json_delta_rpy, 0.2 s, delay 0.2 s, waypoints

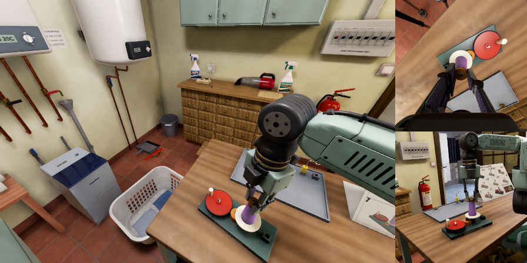R 496 20 988, 0 0 -100, 62 78 0, 24. Base. Camera 233 43 1355, 72 40 -57, 49 -87 0

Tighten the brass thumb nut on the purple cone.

{"arm": {"position": {"x": 0.9, "y": 0.1, "z": -0.5}, "rotation": {"roll": 0.2, "pitch": -0.3, "yaw": -22.4}, "grip": 0.16}, "base": {"forward": 0.2, "left": 0.0, "turn_left": 0.0}}
